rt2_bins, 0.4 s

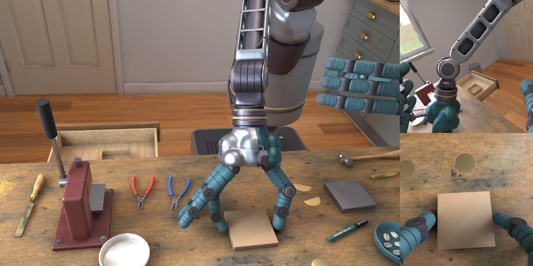R 322 826 769, 2 53 -85, 100 -3 0, 112, tips 0 -75 232, 37 164 207, 0 65 234, -37 161 209. L 123 681 1078, 86 -51 -7, -50 -79 -34, 202, tips 0 120 232, 37 -117 234, 0 -117 234, -37 -117 234. Camera 558 1355 1425, -15 -80 -58, -99 14 6

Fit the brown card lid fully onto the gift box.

0 128 128 128 128 128 128 141 128 130 128 128 127 130 128 124 128 128 127 129 128 128 128 128 128 128 0 128 128 128 128 128 128 128 128 128 128 128 128
